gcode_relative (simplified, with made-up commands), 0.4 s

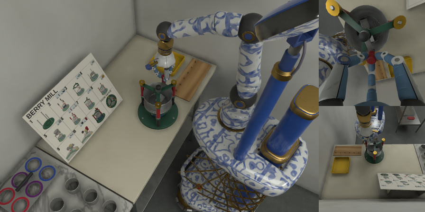R 396 115 223, -2 3 -100, 79 -61 -4, 18, tips 0 -18 146, 15 8 146, -14 8 146. Base. Camera -158 788 1222, 38 -44 -82, -75 -66 1

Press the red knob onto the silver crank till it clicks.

G91 G1 X0.5 Y-0.2 Z-9.5 A0.7 B-0.1 C0.0 S3.2
